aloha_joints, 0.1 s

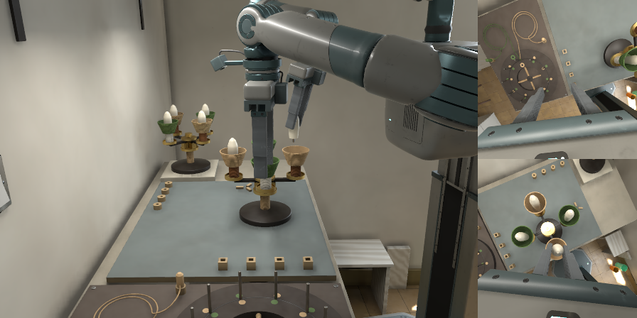R joints 115 13 -90 122 -73 96 -28, 438 -19 294, 19 -19 -96, -70 -71 0, 27. L joints 103 49 -84 100 -79 104 -148, 593 301 294, 0 0 -100, -37 -93 0, 70. Torso joints 741. Base. Camera 760 1056 564, -15 -94 -31, -99 16 -3
[1.796, 0.849, -1.464, 1.748, -1.376, 1.816, -2.585, 0.54, 2.010, 0.224, -1.568, 2.122, -1.279, 1.673, -0.489, 0.21, 0.741, 0.000, 0.000, 0.000]

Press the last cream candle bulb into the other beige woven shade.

[1.796, 0.848, -1.464, 1.749, -1.376, 1.815, -2.583, 0.54, 1.955, 0.200, -1.620, 2.167, -1.350, 1.624, -0.428, 0.00, 0.741, 0.000, 0.000, 0.000]
